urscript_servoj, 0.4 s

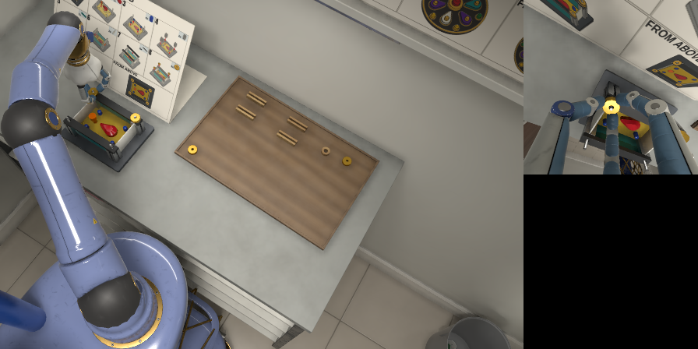R joints -62 54 -28 67 26 64 124, 461 431 936, 0 1 -100, -2 -100 -1, 20, tips 0 -18 146, 18 6 146, -13 11 145. Torso joints 564. Base. Camera 39 -266 2079, 38 15 -91, 53 -85 7
servoj([-1.0817, 0.9428, -0.4960, 1.1714, 0.4481, 1.1253, 2.1650])
rq_move(219)
set_thumb([0.000, -0.018, 0.146])
set_index([0.018, 0.006, 0.146])
set_middle([-0.013, 0.011, 0.145])
set_torso([0.564])
set_base([0.000, 0.000, 0.0000])

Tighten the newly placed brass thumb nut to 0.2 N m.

servoj([-1.0808, 0.9408, -0.4969, 1.1709, 0.4478, 1.1317, 2.1699])
rq_move(205)
set_thumb([0.000, -0.023, 0.145])
set_index([0.022, 0.009, 0.146])
set_middle([-0.018, 0.013, 0.145])
